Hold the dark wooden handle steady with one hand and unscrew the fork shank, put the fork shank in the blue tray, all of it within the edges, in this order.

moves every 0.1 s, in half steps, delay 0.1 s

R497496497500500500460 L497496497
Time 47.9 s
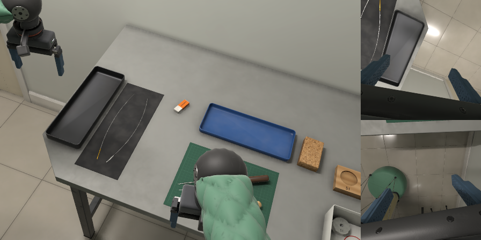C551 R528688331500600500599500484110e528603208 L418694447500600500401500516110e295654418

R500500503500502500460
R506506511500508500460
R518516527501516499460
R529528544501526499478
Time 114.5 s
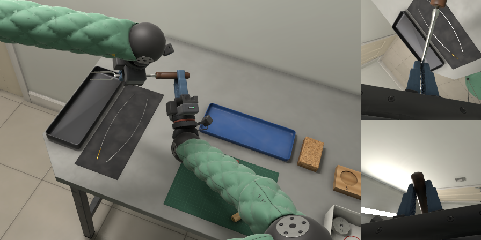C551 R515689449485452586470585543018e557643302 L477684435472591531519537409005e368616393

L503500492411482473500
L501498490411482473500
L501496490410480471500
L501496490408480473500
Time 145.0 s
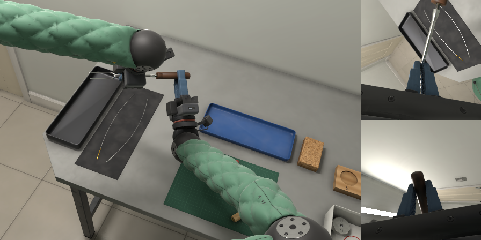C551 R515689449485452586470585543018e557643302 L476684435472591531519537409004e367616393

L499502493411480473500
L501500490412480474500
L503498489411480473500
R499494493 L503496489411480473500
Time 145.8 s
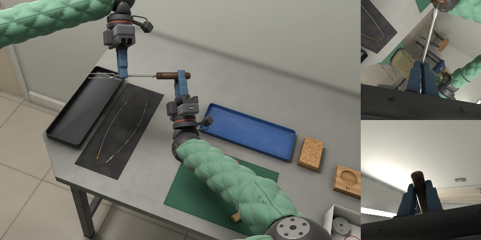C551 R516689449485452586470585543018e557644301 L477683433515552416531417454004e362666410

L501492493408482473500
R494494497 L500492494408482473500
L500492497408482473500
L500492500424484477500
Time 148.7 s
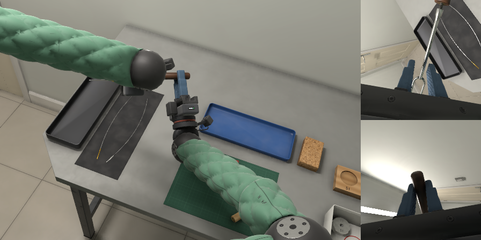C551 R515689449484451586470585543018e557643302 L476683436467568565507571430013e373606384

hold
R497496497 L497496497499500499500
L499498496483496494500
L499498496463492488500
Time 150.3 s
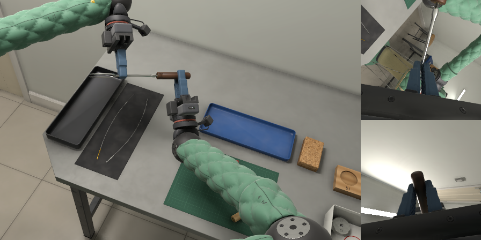C551 R516689449485452586470585542018e557644301 L477683433517544412529412462005e362666411

R494494497 L501492493408482473500
L500492497410482471500
L500492500424486477500
L500492500445490484519
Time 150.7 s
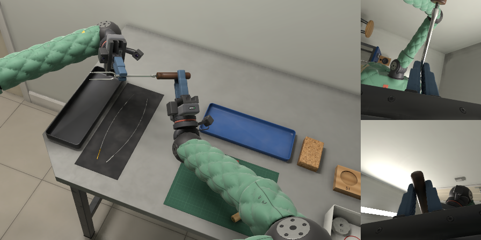C551 R516689449484452586470585543018e557644301 L478682433532478408511404527005e356697412

R496496496 L500494497469494491500
hold
L499496499496498499500
L497496497500500500500
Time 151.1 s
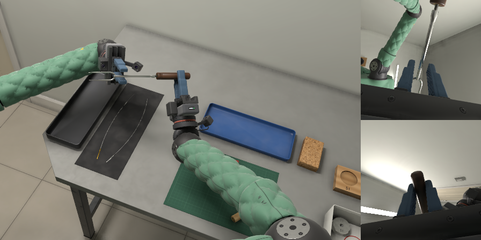C551 R515689449484451586470585543018e557644301 L478682433533459415505411545024e354711409

R497496500 L496498496518504504500
L494498494542508512500
L493498493566512519500e549376507
L494502494585516526500e561346499
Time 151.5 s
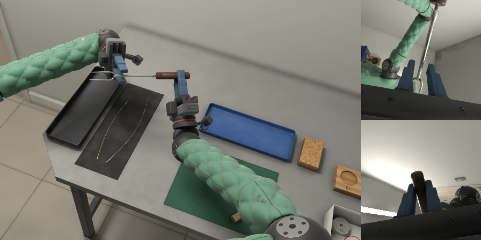C551 R515689449484451586470585543018e557644302 L478682433532479407512404526024e355703411

L493498496599520529500
L494502497600520530500
R497496497 L494502500600520530500
L494502503602522529500
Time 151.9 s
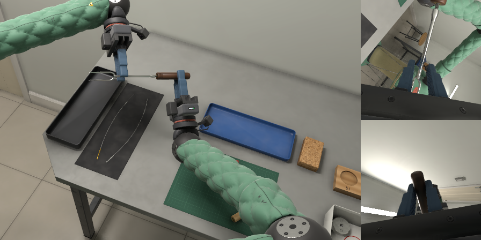C551 R515689449484451586470585543018e557644302 L477684433512560421532422446024e362662410

L493500504603522530500
L494498506603520530500e529368452
L494498506602520529500
L494496506603520530500
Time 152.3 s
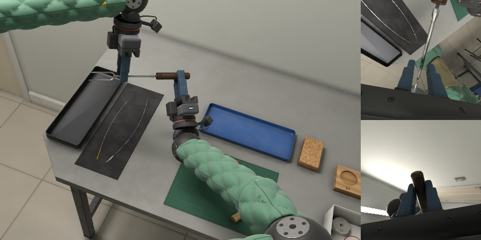C551 R515689449484451586470585543018e557644302 L476684434484598485530490405024e363631402

L496496504602520529500
L499496504599520529500
L497494503583518525500
L499494499562514517476
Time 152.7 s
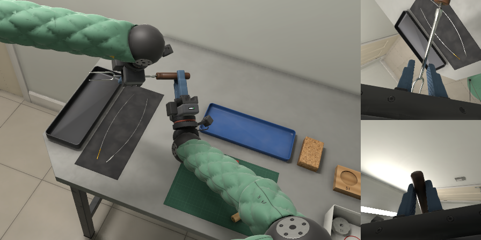C551 R515689449484451586470585543018e557644302 L476684436469582548514554417024e369612390

L497498500537508509500
L499500499514502503500
L496498499503500500500
L497496497499500499500
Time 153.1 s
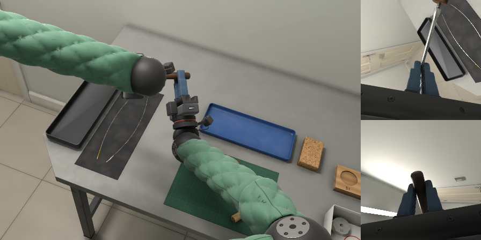C551 R515689449484451586470585543018e557644302 L476684436467566567505572431005e374605382

L499498496484496496500
L500498494466492488500
L499502496442486481500
L497502494425482476500
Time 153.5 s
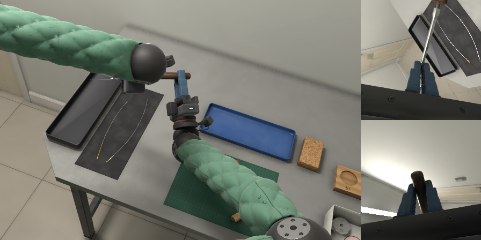C551 R516689449485451586470585543018e557644302 L476684435468579553511559420005e372608385

L497502494414482473500
L499500493410480471500
L501500490411480473500
L503498489408480473500
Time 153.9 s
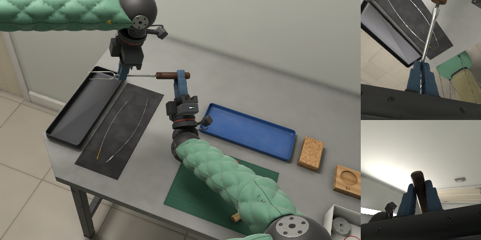C551 R515689449485452586470585542018e557644302 L476684435485597483530488405004e363632402

R497494494 L503498489411482473500
L500496492411482473500
L500496492408482473500
L501494493408482473500
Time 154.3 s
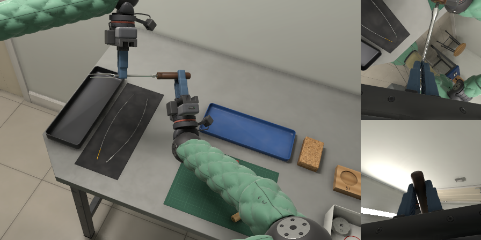C551 R516689449485452586470585542018e557644301 L477684433506572431533434433004e362651408

L501494493410482474500e521634502
L501494493408482473500
L501492496411482473500
L501492496408482473500
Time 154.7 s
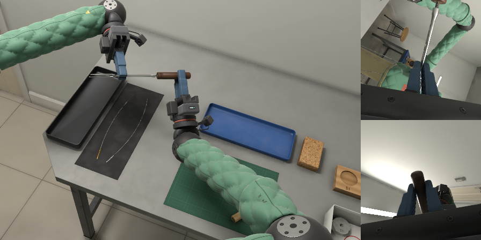C551 R516689449484452586470585543018e557643301 L478683433527505404520402501005e358687412

L500492500421484477500
L500494500441488483519
L499494499465492490500
hold
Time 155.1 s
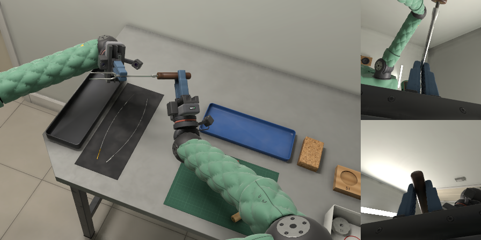C551 R516689449484451586470585543018e557643301 L478682433533462414506410542005e354708410

hold
hold
hold
hold
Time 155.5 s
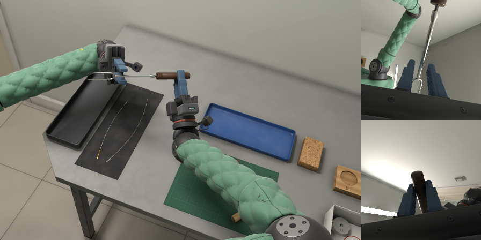C551 R515689449484451586470585543018e557643302 L478682433534459415505411545024e353711409

L496496496523504506500
L494496494547510513500
L494496494573516520500
L494504494592518527500e566338499
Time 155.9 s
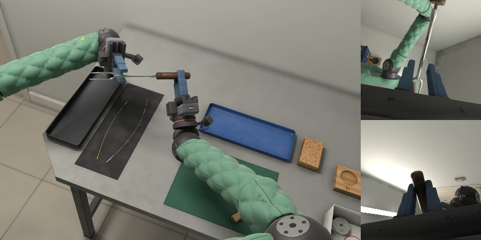C551 R515689449484451586470585543018e557643302 L478683433530490405515402515024e357695411

L493500496600520530500e564330488
L492500500604520532500e560336478
L493500501603520530500
L494500503606522530500
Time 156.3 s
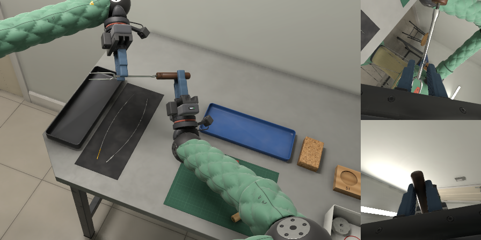C551 R515689449484451586470585543018e557644301 L477684433513555418531419451024e361668411

L494502503602520529500
L496500504603522530500
L494498506603520530500
L497496506604520529500
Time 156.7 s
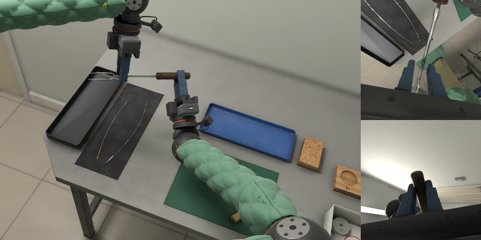C551 R515689449484451586470585543018e557644301 L476685434486597479531484406024e363637404

L497496506602522529500
L497494503596520529500
L499494501582518523500e564436425
L499496499558512516476
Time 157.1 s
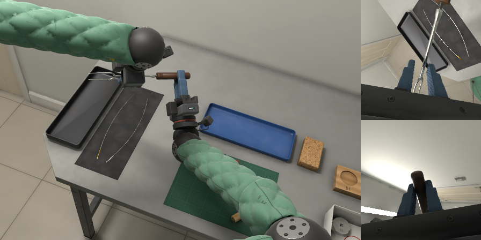C551 R515689449484451586470585543018e557644302 L476684436468580551513556418024e369612390

L496498499531506509500
L497498497510502501500
hold
R496494499 L497498497
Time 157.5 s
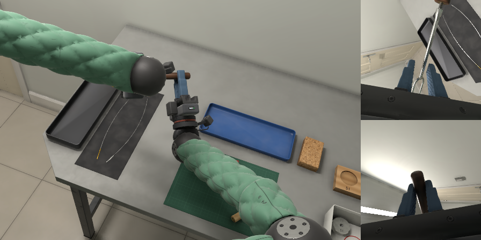C551 R515689449484451586470585543018e557644302 L476683436467566567506572431024e374604381

hold
R499496496
L497496497500500500500
L499496499497498500500
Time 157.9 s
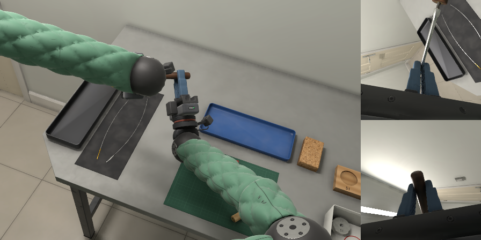C551 R515689449484451586470585543018e557644302 L476684436467567567505572431005e374605381

L497498497483496494500
L497500497462492487500
L497500497438486480500
L497500494422482476500
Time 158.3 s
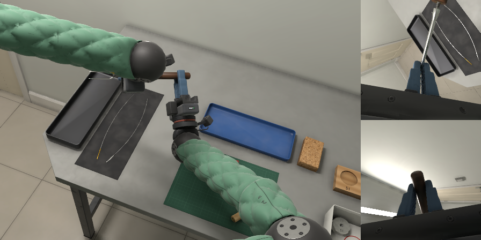C551 R515689449485452586470585543018e557644302 L476684436470585544514550414005e369611389

L499502493414482473500
L500500492411480473500
L501498490412480474500
L501496490412482474500
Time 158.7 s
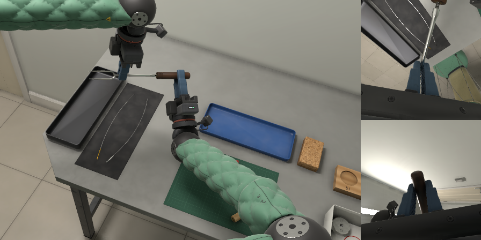C551 R515689449485452586470585542018e557644302 L477684435486597479531484406004e363633403

R497494494 L501496490411482473500
L501496490408480473500
L500496492408482473500
L501494493408482473500
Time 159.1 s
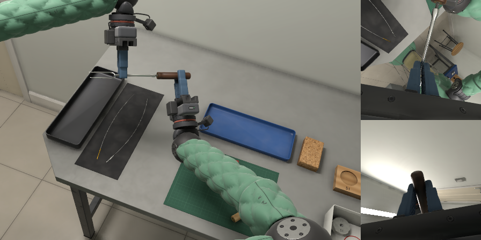C551 R516689449485452586470585542018e557644301 L477684433507571430533432435005e362652408

L501494493408482473500
L501492493408482473500e513644496
L501492493410482474500e503644492
R494494497 L501490496412482474500e500646486
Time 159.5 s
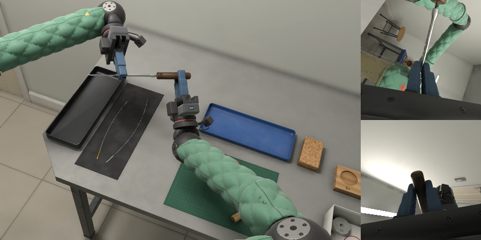C551 R516689449484452586470585543018e557644301 L478682433528501404519402504005e357688412

L499492499425486478500e502628479
L500494500448490484519
R494496497 L500496497472494491500
L500496497489498497500
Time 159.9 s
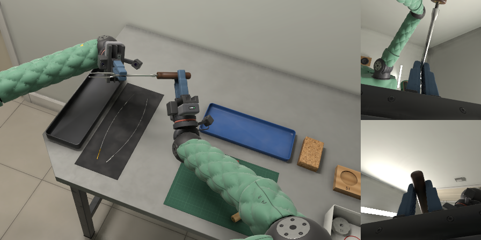C551 R516689449484451586470585543018e557644301 L478682433533460414505410544010e353709410

hold
L499496496503500500500
L494498494521504504500
L493498493544508513500
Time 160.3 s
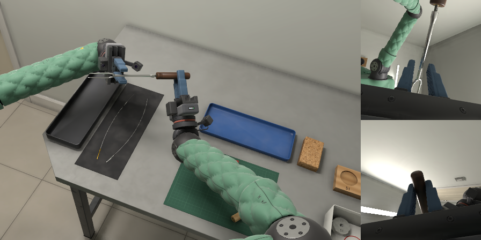C551 R515689449484451586470585543018e557644301 L478682433533465412507408539024e354707410

L494498491571514520500
L494500494592518527500
L496500496600520530500
L493502499603520530500
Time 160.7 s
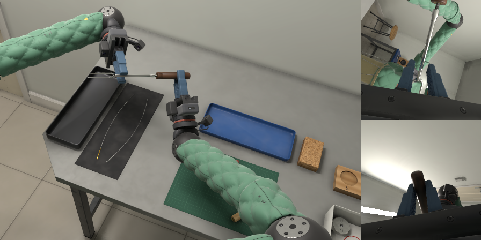C551 R515689449484451586470585543018e557644301 L477683433522528407526406478024e360677412

L493502501603522530500e550348468
L493500504604522532500
L496500504603520530500
L494500506604520529500
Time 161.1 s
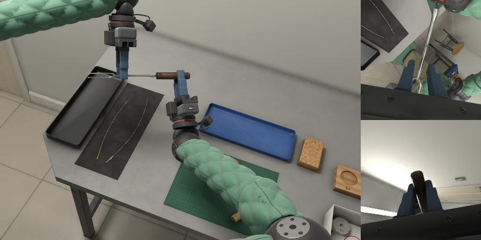C551 R515689449484451586470585543018e557644301 L477684433500583444534447422024e362651408

L494498506602520529500
L494496506603522530500
L496496504602522529500
L497494503602520529500
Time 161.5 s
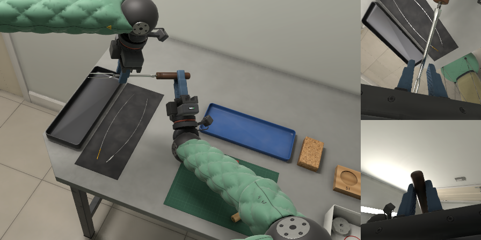C551 R515689449484451586470585543018e557644302 L476684435475595518523523406024e364623398

L499494501580516522500
L500496500555512516476
L497498500531506509500
hold
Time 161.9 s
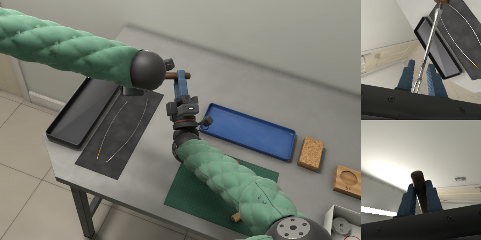C551 R515689449484451586470585543018e557644302 L476683436467568566506571430020e373606384

hold
L497496497496500499500
L499498496480496494500e507528516
L497498494463492488500
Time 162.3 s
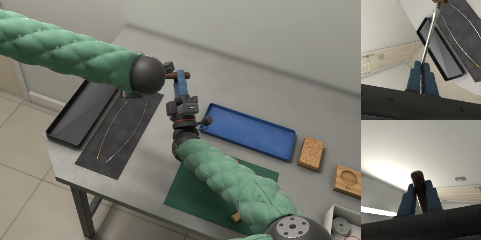C551 R515689449484451586470585543018e557644302 L476684436467569565506570429005e374605382

L497500494439486481500
L497502494421482474500
L499502496414480473500
L499502493412480474500
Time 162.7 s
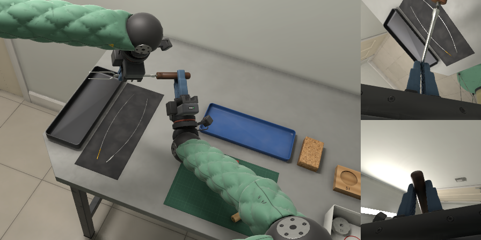C551 R515689449485452586470585542018e557643302 L476684435477596513524519405005e365621397

L501500490411482473500
R499494493 L501498490411482473500
L501496490410480474500
L501496490410482474500
